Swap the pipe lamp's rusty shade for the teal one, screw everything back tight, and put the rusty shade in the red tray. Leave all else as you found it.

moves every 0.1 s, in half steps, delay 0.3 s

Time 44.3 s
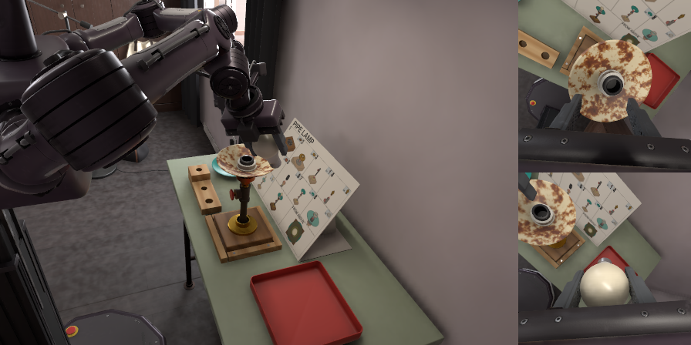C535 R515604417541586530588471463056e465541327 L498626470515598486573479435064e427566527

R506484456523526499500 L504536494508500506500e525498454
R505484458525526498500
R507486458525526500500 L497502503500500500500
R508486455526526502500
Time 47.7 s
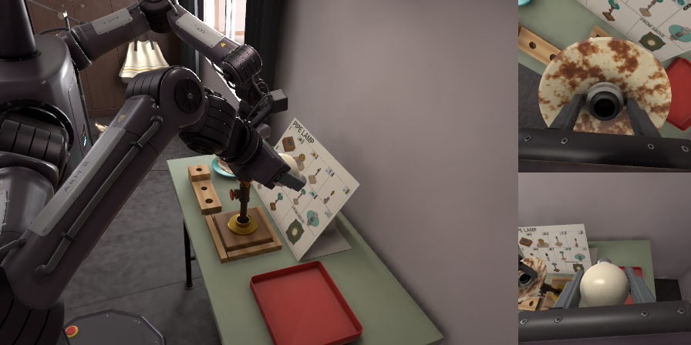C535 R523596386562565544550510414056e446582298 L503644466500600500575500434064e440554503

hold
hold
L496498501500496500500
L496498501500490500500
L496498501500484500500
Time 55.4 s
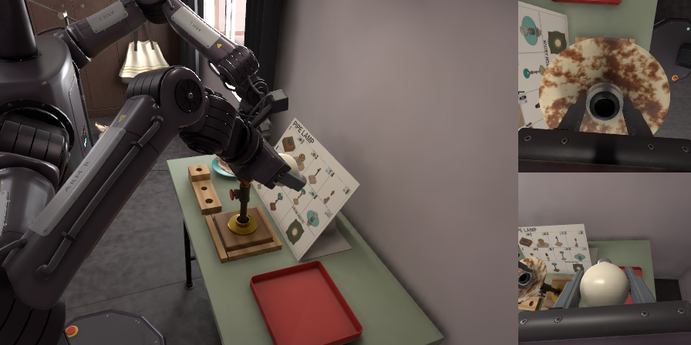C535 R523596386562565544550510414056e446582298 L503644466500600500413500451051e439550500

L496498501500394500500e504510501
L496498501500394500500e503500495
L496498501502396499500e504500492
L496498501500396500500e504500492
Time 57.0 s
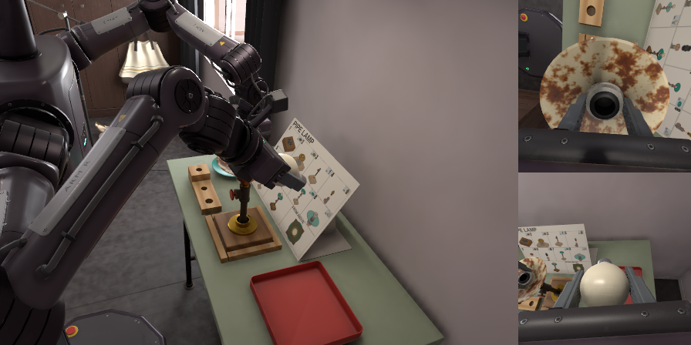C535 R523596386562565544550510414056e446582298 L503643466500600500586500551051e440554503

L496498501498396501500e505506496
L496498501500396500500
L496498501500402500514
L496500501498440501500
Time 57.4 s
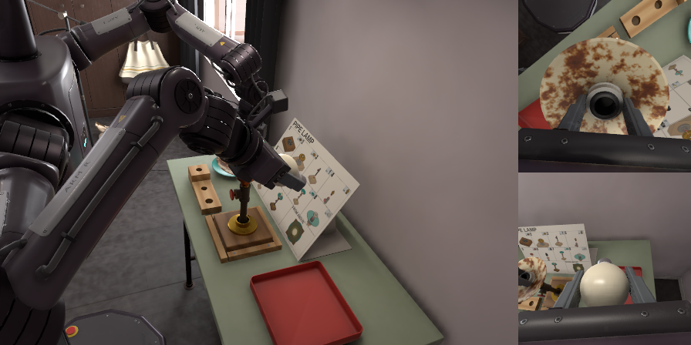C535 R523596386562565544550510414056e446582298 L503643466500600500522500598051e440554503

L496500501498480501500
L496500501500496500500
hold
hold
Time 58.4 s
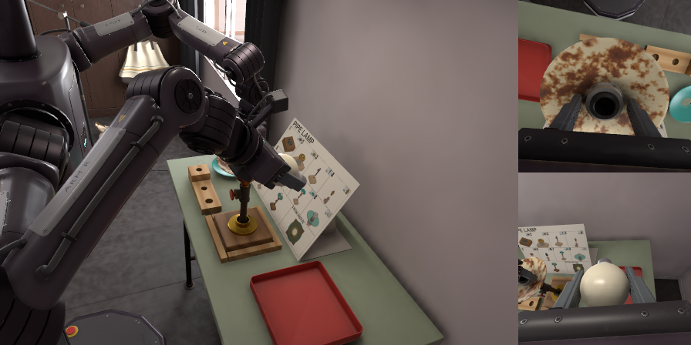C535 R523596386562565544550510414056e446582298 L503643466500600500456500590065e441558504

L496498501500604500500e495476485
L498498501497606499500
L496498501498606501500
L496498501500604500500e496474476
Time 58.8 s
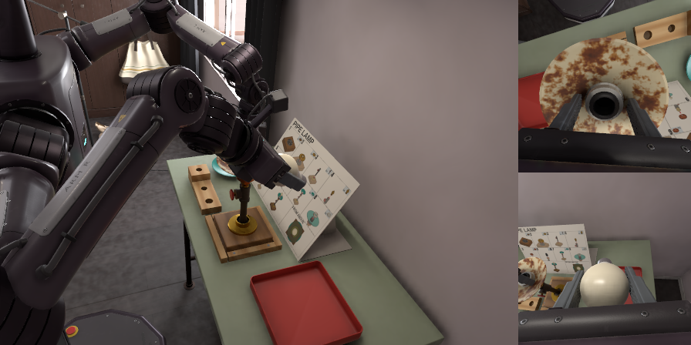C535 R523596386562565544550510414056e446582298 L503643466500600500509500600065e440554503

L498498501499604498500
L496498501499606498500
L496500501500606500500
L496498501500604500500e503498489
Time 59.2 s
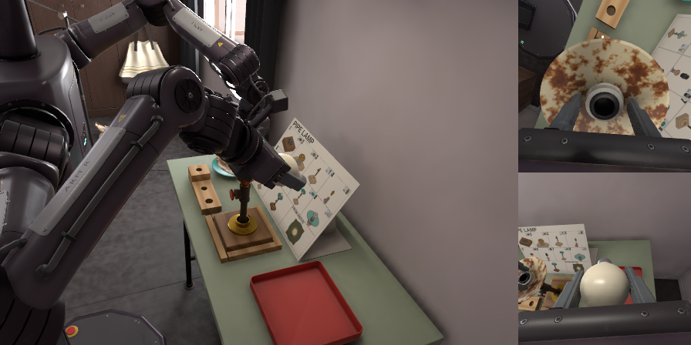C535 R523596386562565544550510414056e446582298 L503643466500600500579501561065e439548499

L496498501499604498500e504504499
L497500503499604498500e504504499
L497498503500604500500e505504496
L496498501500606500500e505506496
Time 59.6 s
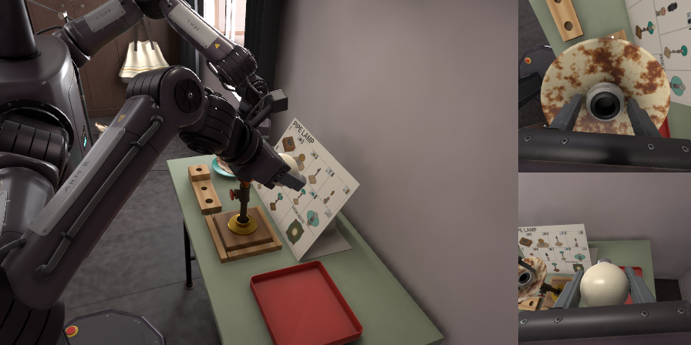C535 R523596386562565544550510414056e446582298 L503643466499600500599500485065e438544497

L498498501499606498500
L498498501499604498500e502500493
L496498501500604500500e506506498
L496500501500606500500e505504496
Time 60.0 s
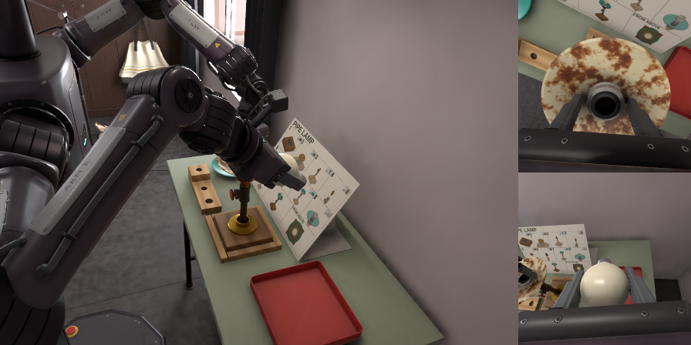C535 R523596386562565544550510414056e446582298 L503643466500600500557500418065e438545497

L497500503500606500500e503502495
L496498501500604500500e503504497
L497498499500604500500e503504497
L498498501500606500500e503502495
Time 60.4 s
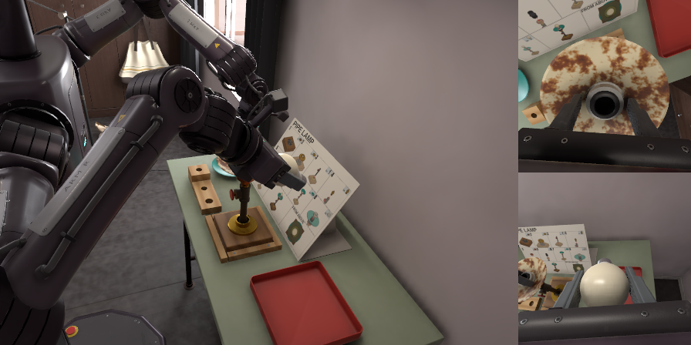C535 R523596386562565544550510414056e446582298 L503643466500600500479500402065e438544496

L497500503500606500500e503502497
L496498501498604501500e504504499
L496500501498606501500e504504499
L496500501500606500500e501498491
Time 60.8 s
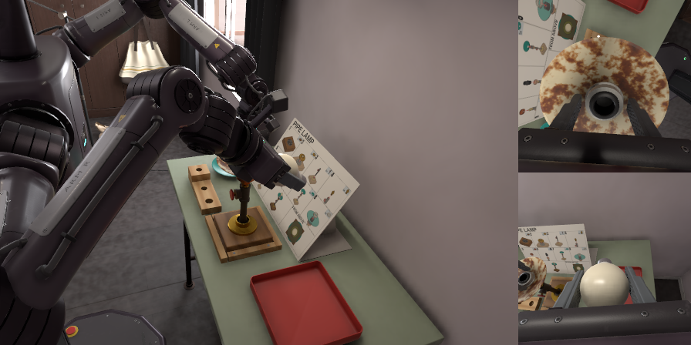C535 R523596386562565544550510414056e446582298 L503643466500600500414500448065e438544496

L496498501500604500480
L496498501500604500500
L498498501499598498500
L496498501500560500500
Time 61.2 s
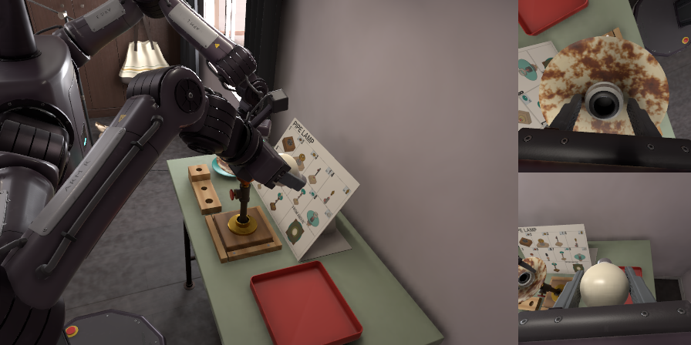C535 R523596386562565544550510414056e446582298 L503644466500600500404500527065e437544496

L496498501500520500500
hold
hold
hold
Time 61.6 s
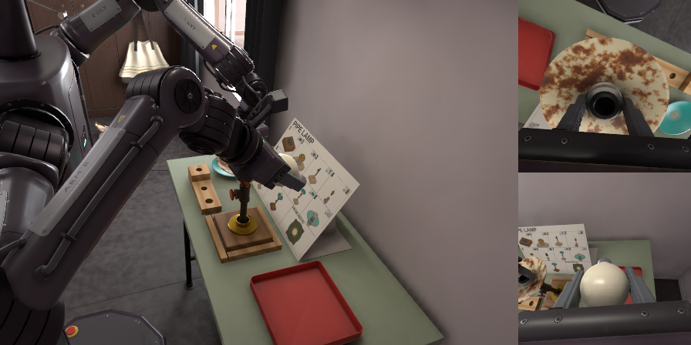C535 R523596386562565544550511414056e446582298 L503643466500600500441500580051e436539492

hold
L496498501500454500500
L496498501500408500500
L496498501500396500500
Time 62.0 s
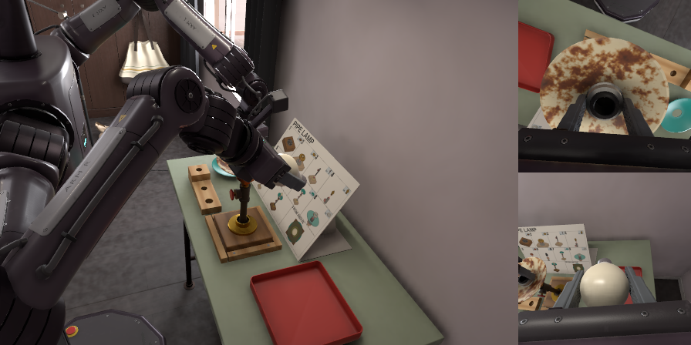C535 R523596386562565544550510414056e446582298 L503643466500600500442500581051e436539492

L496498501500396500500
L496498501500394500500
L496498501500394500500
L496498501500396500500
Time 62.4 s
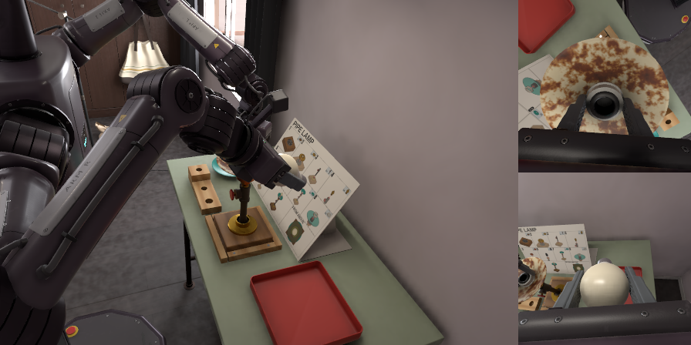C535 R523596386562565544550510414056e446582298 L503643466500600500404500530051e437543495

L496498501500396500500
L496498501500394500500
L496498501500394500500
L496498501500394500500e506516504
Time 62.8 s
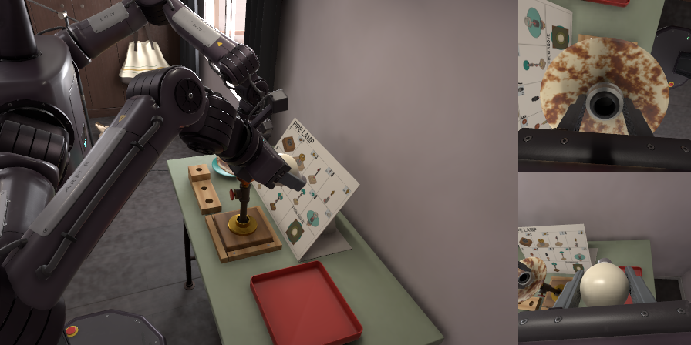C535 R523596386562565544550510414056e446582298 L503643466500600500413500451051e439549500

L496498501500396500500e504506499
L496498501500396500500e503500495
L496498501500394500500e503502495
L496498501500394500500e503502495
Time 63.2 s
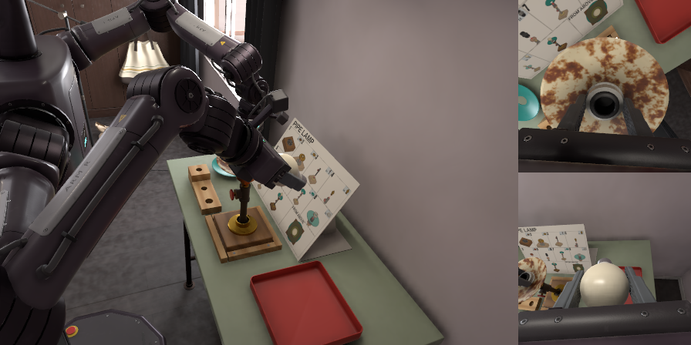C535 R523596386562565544550510414056e446582298 L503643466500600500477500403051e440554503

L496498501500396500500e503500495
L496498501500396500500e504504494
L496498501500394500500e504502492
L497498503500394500500e504502494
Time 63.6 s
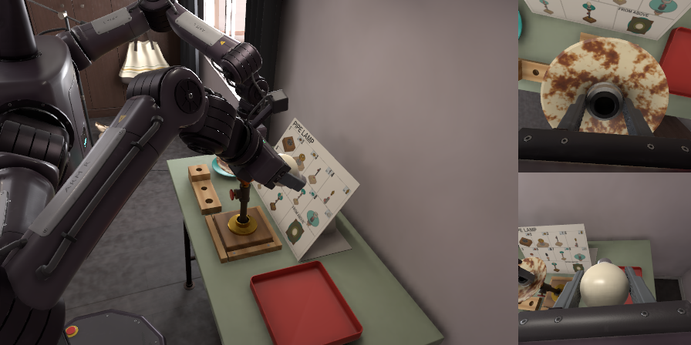C535 R523596386562565544550510414056e446582298 L503643466500600500554500416051e440554503

L496498501500394500500e504502494
L496498501500394500500e504500492
L496498501501396502500e504504494
L496498501501396502500e504502494
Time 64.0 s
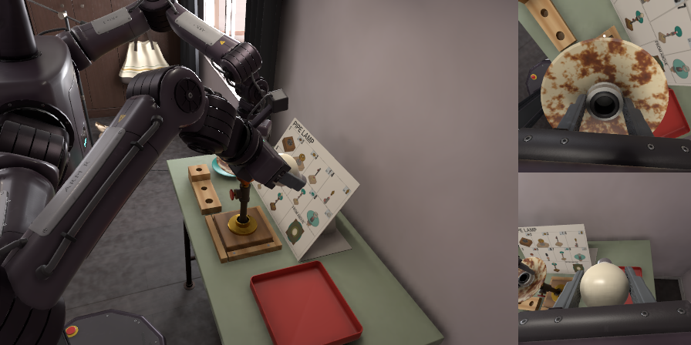C535 R523596386562565544550510414056e446582298 L503643466500600499598500482051e440554503

L494498502500394500500e504502494
L494498502500394500500e503502495
L496498501500394500500e504500492
L496498501501396502500e504504494
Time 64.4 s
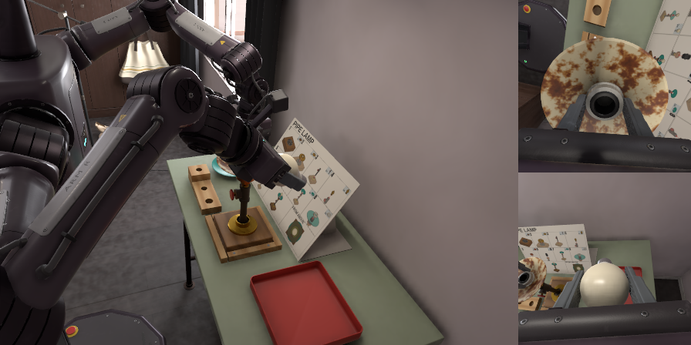C535 R523596386562565544550510414056e446582298 L503643466500600500581500559051e440554503

L496498501500396500500e504502492
L496498501500394500500e503506497
L496498501500402500513
L496498501500440500500
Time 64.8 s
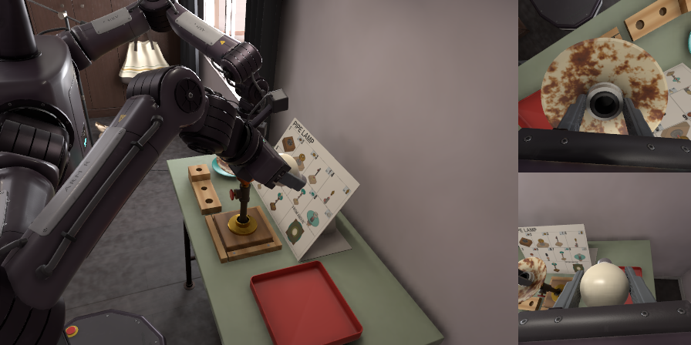C535 R523596386562565544550510414056e446582298 L503643466500600500513500599051e440554503

hold
hold
L496500501500500500500
hold
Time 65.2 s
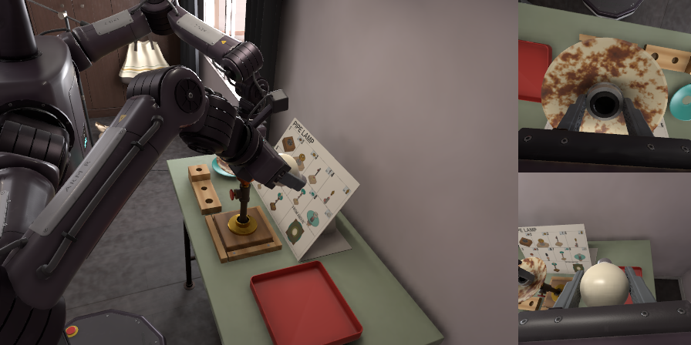C535 R523596386562565544550510414056e446582298 L503643466500600500457500590058e441556504

hold
L497498503
hold
L496498501
hold
L496498501500508500500
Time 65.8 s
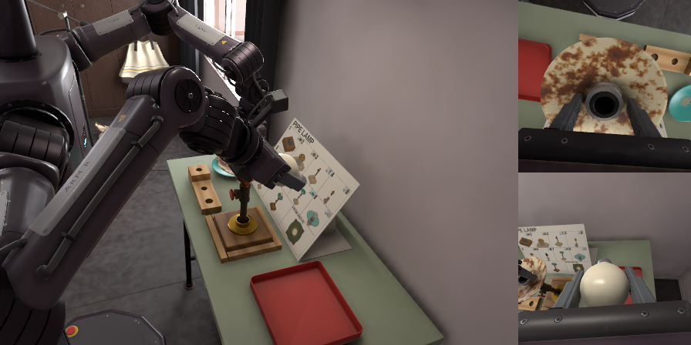C535 R523596386562565544550510414056e446582298 L503643466500600500456500590064e441556504

L496498501500544500500
L496498501499584498500e498478486
L496500499498602501500
L498498501500606500500
L498498501499606498500e496476480
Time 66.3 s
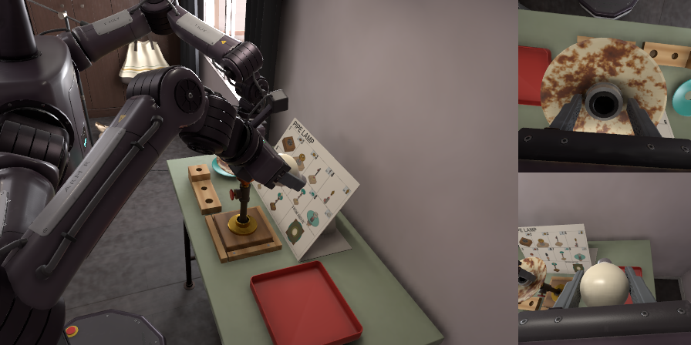C535 R523596386562565544550510414056e446582298 L503643466500600500470500596064e440555503

L496498501500606500500
L496498501500604500500
L496498501500604500500e495476478
L496498501500604500500e497484484
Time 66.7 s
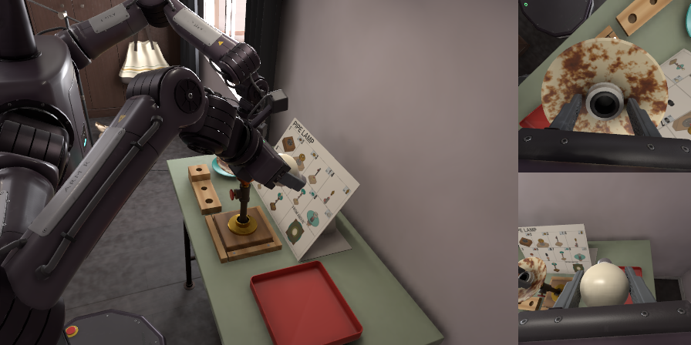C535 R523596386562565544550510414056e446582298 L503643466500600500549500587064e439549500

L496498501500604500500e502498493
L498500501497606499500
L499500503497606499500e503500495
L497498503500604500500e503506497
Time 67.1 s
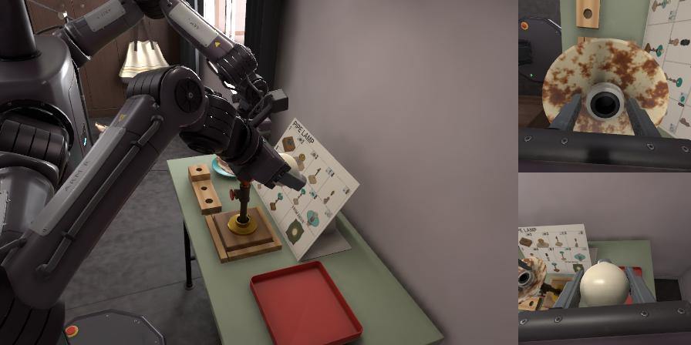C535 R523596386562565544550510414056e446582298 L503643466500600500597500525064e438544497

L496498501500604500500e504504494
L496498501500606500500e503502495
L496498501499606498500e503504497
L496500499499606498500e504504499
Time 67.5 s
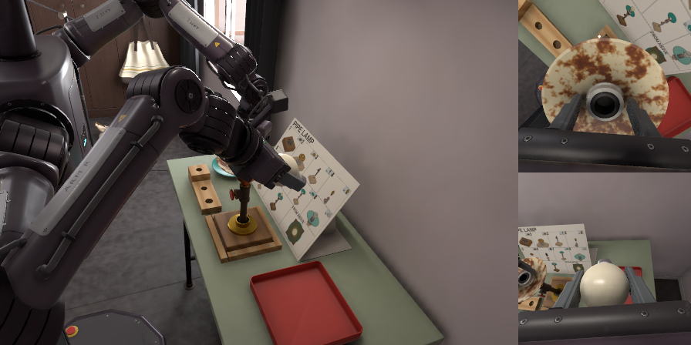C535 R523596386562565544550510414056e446582298 L503643466500600500585500447064e437544496

L496498501500604500500e503502497
L496498501500604500500e504502494
L498500501500606500500e504504494
L498500501500606500500e503506497
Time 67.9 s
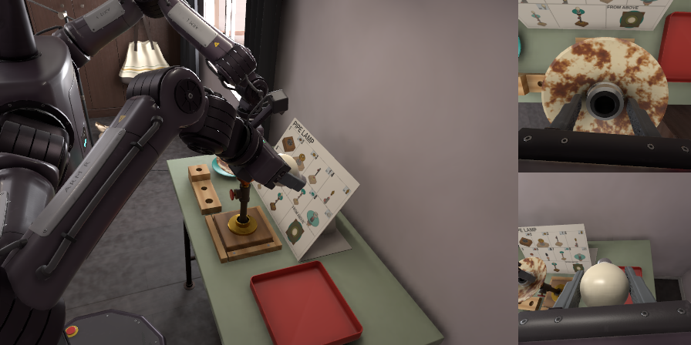C535 R523596386562565544550510414056e446582298 L503643466500600500519500402064e437544496

L496500501500604500500e503504497
L496498501500604500500e503500495
L497498503498606501500e503502497
L496498501498606501500e504506499
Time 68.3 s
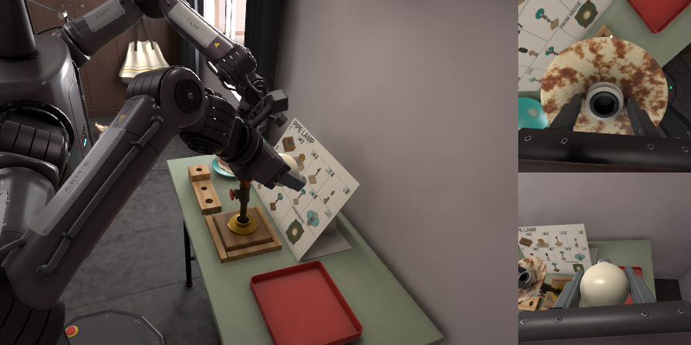C535 R523596386562565544550510414056e446582298 L503643466500600500442500419064e437544496

L496498501499604498500
L496498501499604498500e499488484
L496498501500606500481
L498500501500606500500
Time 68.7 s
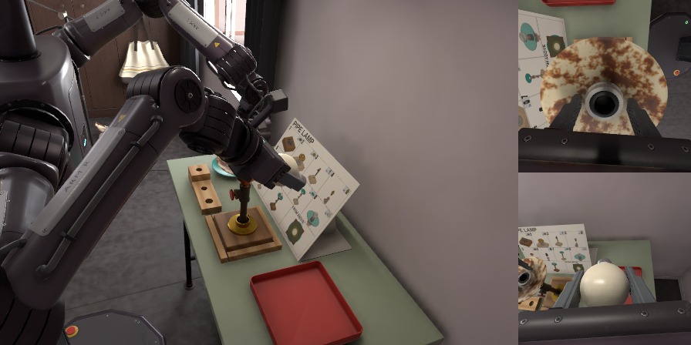C535 R523596386562565544550510414056e446582298 L503643466500600500401500486064e437544496

L498498501500598500500
L496498501500560500500
hold
L497498503500502500500
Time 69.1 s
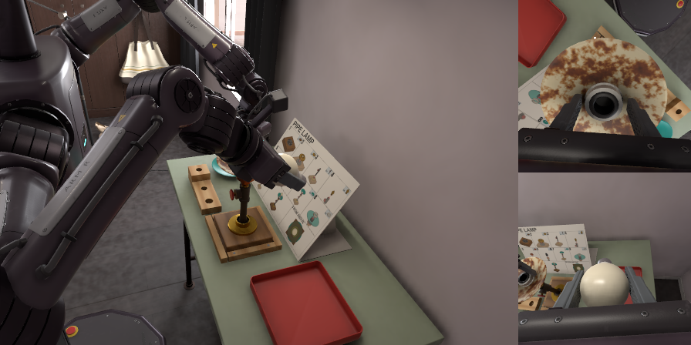C535 R523596386562565544550510414056e446582298 L503643466500600500422500563064e436540492

L496498501500500500494
hold
hold
L496498501500454500500
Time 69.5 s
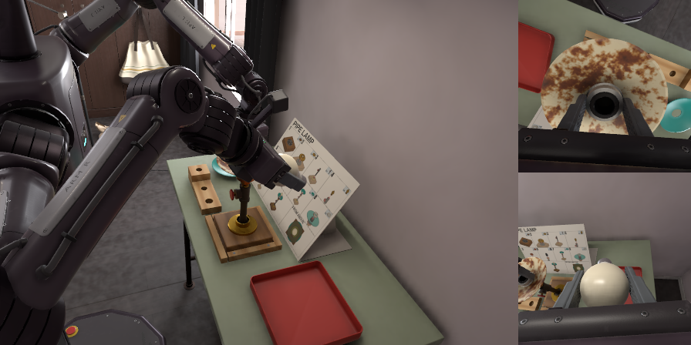C535 R523596386562565544550510414056e446582298 L503643466500600500442500581051e435538490

L496498501500410500500
L497498503500396500500
L497498503500394500500
L496498501500394500500
L496498501500396500500
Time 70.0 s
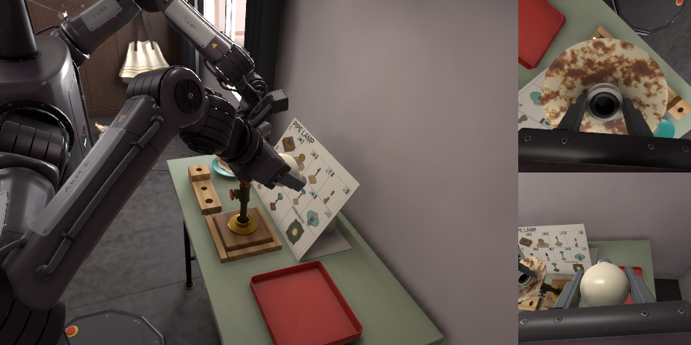C535 R523596386562565544550510414056e446582298 L503643466500600500412500548051e436540493

L496498501500396500500
L496498501500394500500
L494498502500394500500
L494498502500396500500
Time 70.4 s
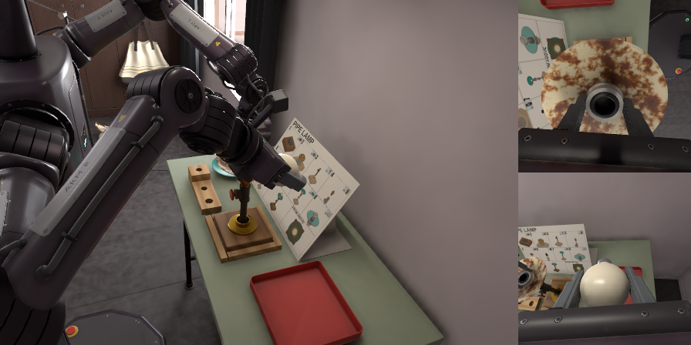C535 R523596386562565544550510414056e446582298 L503643466500600500405500470051e438546498

L494498502500396500500
L494498502500394500500e506510498
L494498502500394500500e504500492
L494498502500396500500e506502492
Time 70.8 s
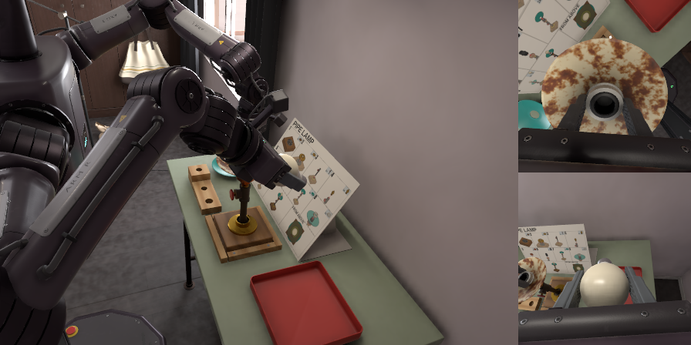C535 R523596386562565544550511414056e446582298 L503642466500600500457500410051e439552502

L494498502500396500500e504500492
L494498502500394500500e504502494
L496498499500394500500e504500492
L496498499500396500500e504502492
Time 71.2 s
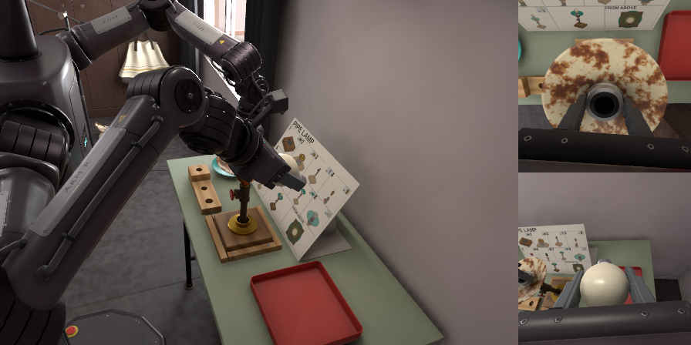C535 R523596386562565544550510414056e446582298 L503642466500600500536500407051e440553503

L496498499500396500500e504502492
L496498501498394501500e503500495
L496498501500396500500e505506496
L496498499500396500500e504502494
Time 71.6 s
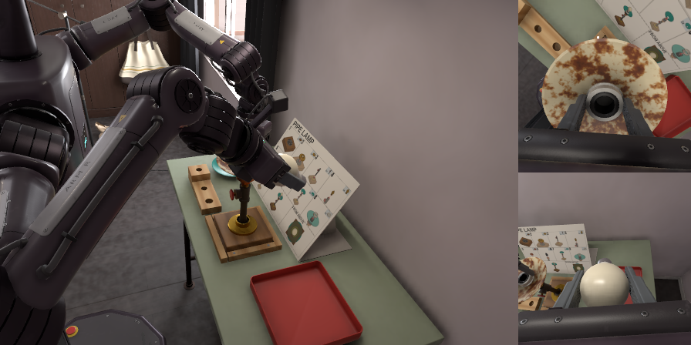C535 R523596386562565544550510414056e446582298 L503642466500600500593500463051e440553503

L496498501500394500500e503502495
L496498501500394500500e503502495
L496498501500394500500e503500495
L496498501500394500500e503504497
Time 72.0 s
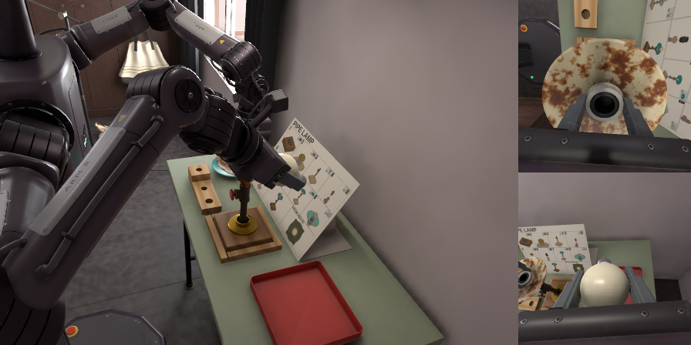C535 R523596386562565544550510414056e446582298 L503642466500600500591500541051e440553503

L496498501500396500500e503502495
L496498501500396500500
L496498501500394500500e508518504
L496498501500402500513
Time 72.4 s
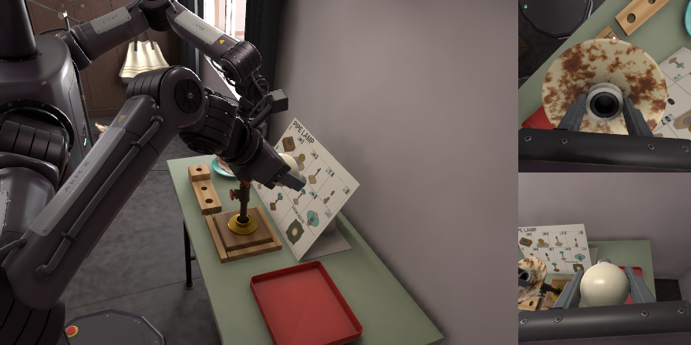C535 R523596386562565544550510414056e446582298 L503642466500600500532500595051e440553503

L496498501500440500500
L496498501500480500500
hold
hold
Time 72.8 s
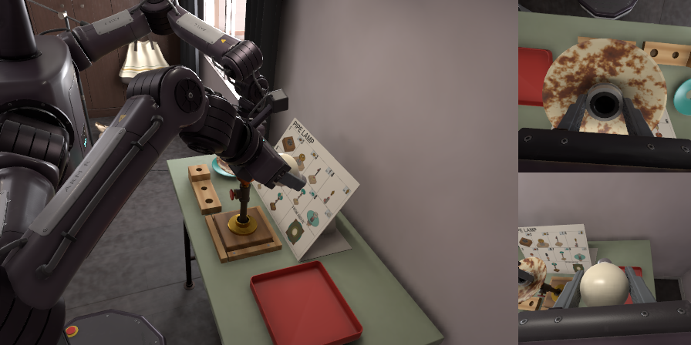C535 R523596386562565544550510414056e446582298 L503642466500600500458500591058e441556505

hold
L497498503500546500500
L497498503500590500500e499478484
L498498501500604500500
L497498499499606498500
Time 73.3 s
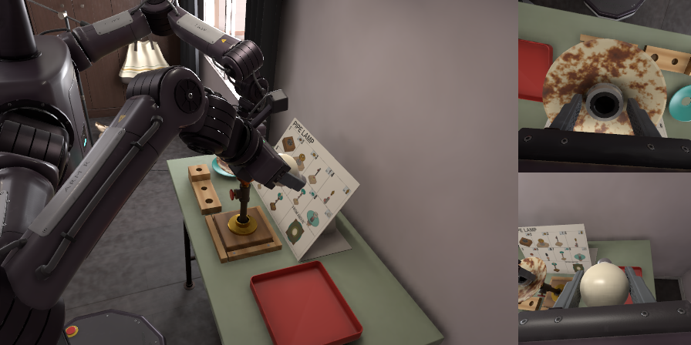C535 R523596386562565544550510414056e446582298 L503642466500600500457500590064e441557504

L496500501499606498500e496476482
L497498503500604500500
L496498501500604500500
L496500501500604500500e494478477
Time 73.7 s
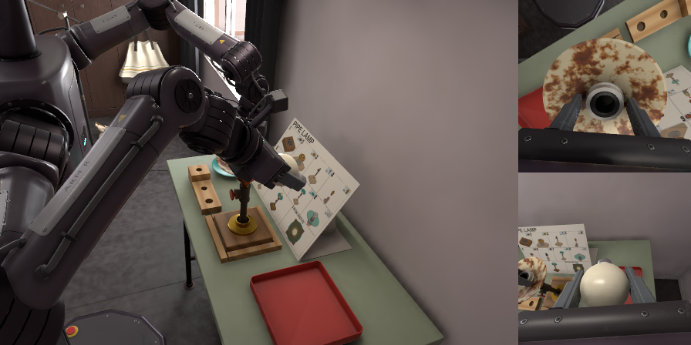C535 R523596386562565544550510414056e446582298 L503642466500600500530500595064e440552502

L496498501500604500500
L498498501499606498500e499488484
L499498503499606498500e503498495
L497498503500604500500e503502497
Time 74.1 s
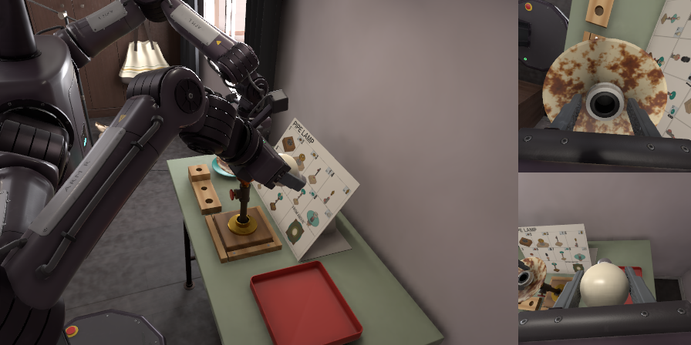C535 R523596386562565544550510414056e446582298 L503642466500600500590500544064e438546498

L497500503500604500500e503502495
L496500501500606500500e503504497
L496498499500606500500e504504499
L496498501500604500500e503502497
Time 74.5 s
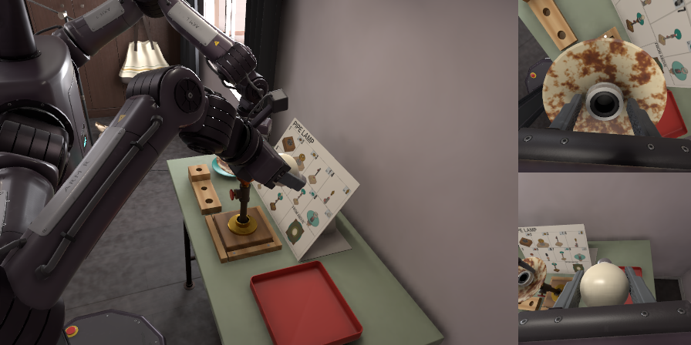C535 R523596386562565544550510414056e446582298 L503642466500600500594500465064e437544496

L496498501500604500500e503502495
L496498501500604500500e503504497
L496498501500606500500
L499500503498606501500e502498493
